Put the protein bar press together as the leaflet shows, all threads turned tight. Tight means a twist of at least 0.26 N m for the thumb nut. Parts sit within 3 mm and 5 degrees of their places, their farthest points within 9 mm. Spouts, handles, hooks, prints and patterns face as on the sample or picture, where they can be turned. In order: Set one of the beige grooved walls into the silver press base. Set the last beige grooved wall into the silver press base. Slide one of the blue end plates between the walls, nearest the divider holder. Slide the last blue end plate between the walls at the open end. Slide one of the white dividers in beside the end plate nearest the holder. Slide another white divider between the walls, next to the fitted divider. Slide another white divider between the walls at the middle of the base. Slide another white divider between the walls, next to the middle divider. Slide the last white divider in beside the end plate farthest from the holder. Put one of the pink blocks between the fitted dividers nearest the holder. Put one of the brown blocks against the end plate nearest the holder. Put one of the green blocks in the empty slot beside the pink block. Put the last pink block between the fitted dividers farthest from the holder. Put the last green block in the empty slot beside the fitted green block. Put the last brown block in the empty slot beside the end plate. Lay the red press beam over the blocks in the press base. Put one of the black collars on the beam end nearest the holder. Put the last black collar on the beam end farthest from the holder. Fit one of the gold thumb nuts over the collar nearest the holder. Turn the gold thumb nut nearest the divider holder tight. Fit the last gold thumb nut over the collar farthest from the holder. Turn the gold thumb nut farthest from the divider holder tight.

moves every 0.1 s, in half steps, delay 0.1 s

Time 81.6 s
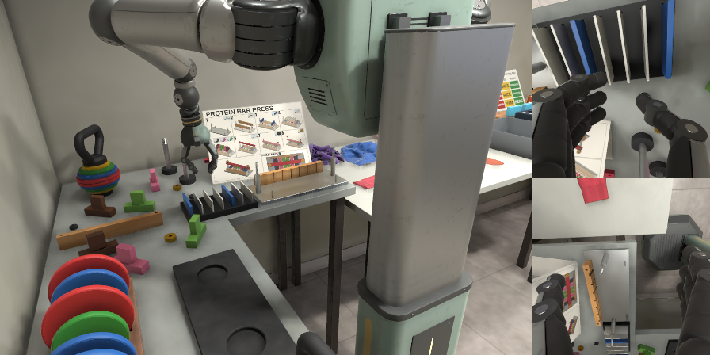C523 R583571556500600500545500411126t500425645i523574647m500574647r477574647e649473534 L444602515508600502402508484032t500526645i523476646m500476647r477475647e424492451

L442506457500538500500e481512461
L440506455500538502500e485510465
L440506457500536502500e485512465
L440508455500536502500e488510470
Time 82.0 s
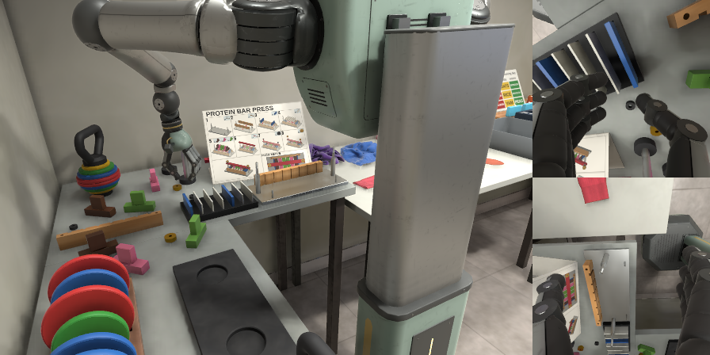C523 R583571556500600500545500411126t500425645i523574647m500574647r477574647e649473534 L431604505508600500401508512032t500526645i523476646m500476647r477475647e420494442

L442508457502536502500e492512473
L442508457502538502500e489516466
L442508455500538502500
L442506457500536502500
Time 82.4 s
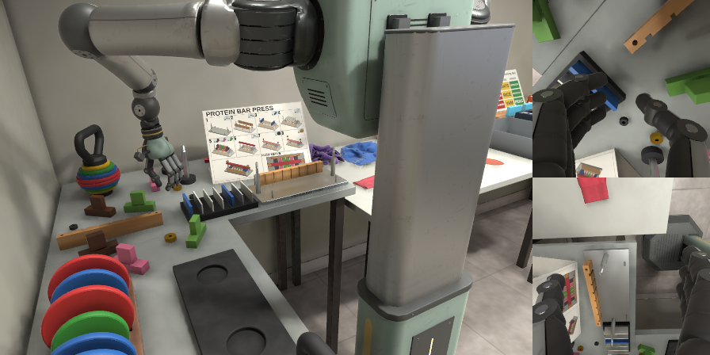C523 R583571556500600500545500411126t500425645i523574647m500574647r477574647e649473534 L418606496507600498408507539032t500526645i523476646m500476647r477475647e417497433

L442508457500536502500e493514477
L442508455500536502500e493512477
L442510453500536502500e497508481
L442508457502538502500e495510479
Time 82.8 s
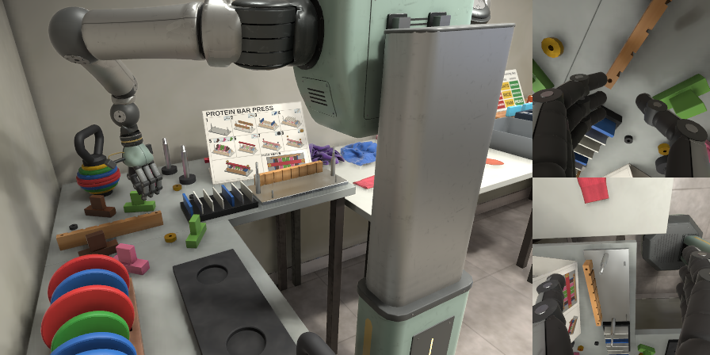C523 R583571556500600500545500411126t500425645i523574647m500574647r477574647e649473534 L405608486506600496422507562032t500526645i523476646m500476647r477475647e416498427

L442508457500538500500e494512485
L440508455500538502500e496510487
L442510455500536502500e495514489
L447510460502532502500e497514490
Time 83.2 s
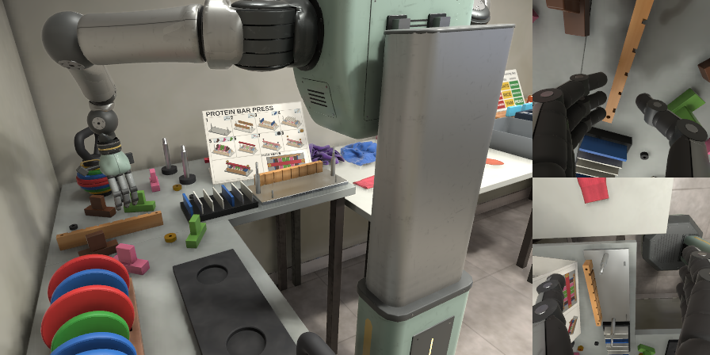C523 R583571556500600500545500411126t500425645i523574647m500574647r477574647e649473534 L392610477504600494443507582032t500526645i523476646m500476647r477475647e415500422

L458512466500528502500
L475516478500518502500
L491518491500508500500
L500510498
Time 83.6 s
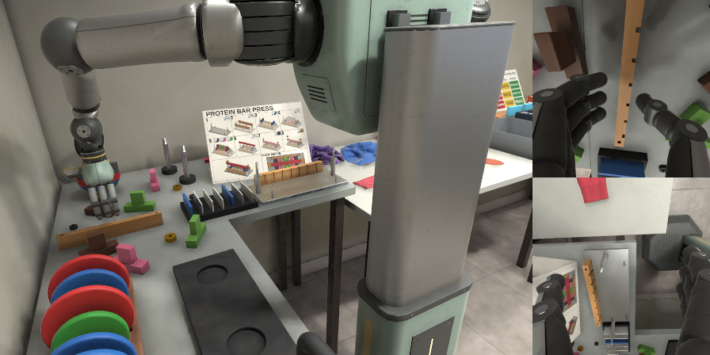C523 R583571556500600500545500411126t500425645i523574647m500574647r477574647e648472534 L384614471503600494457507590032t500526645i523476646m500476647r477475647e415503420

hold
hold
L502498498
hold
L502506500
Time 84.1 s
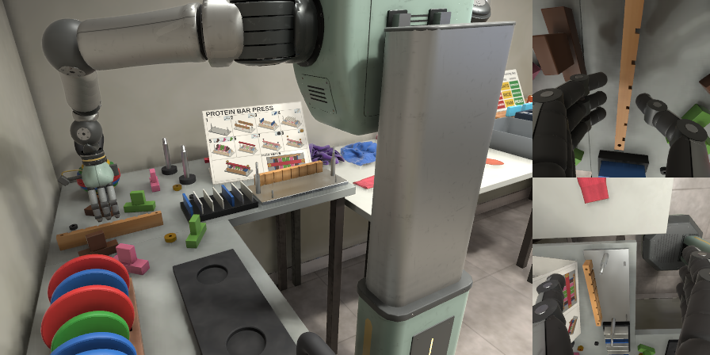C523 R583571556500600500545500411126t500425645i523574647m500574647r477574647e648472534 L384615471503600494458507590032t500526645i523476646m500476647r477475647e415503421

L502518502
L504530503500500502500
L504536503
L502534500
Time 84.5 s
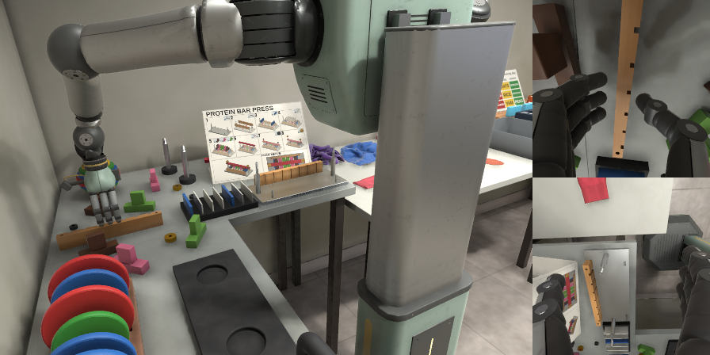C523 R583571556500600500545500411126t500425645i523574647m500574647r477574647e648472534 L384620471503600493458507590032t500526645i523476646m500476647r477475647e415505423

R502498498 L502530500
L502522500
L502516498
L502508498
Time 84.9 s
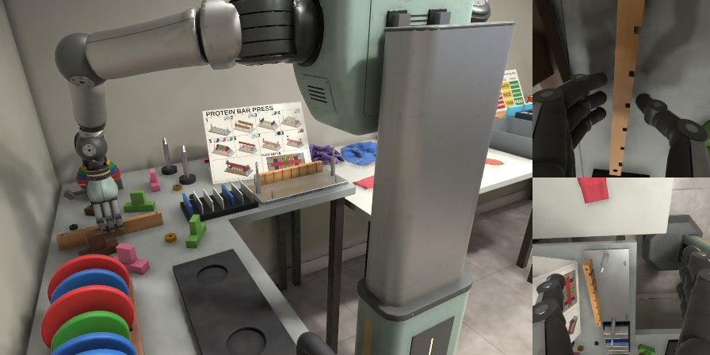C523 R583571556500600500545500411126t500425645i523574647m500574647r477574647e648472534 L384627472502600493458507590032t500526645i523476646m500476647r477475647e416509426

hold
L502498498
Lt500498500i500501500m500502500r500502500
Lt500495500i500504500m500505500r500505500
Lt500495500r500505500
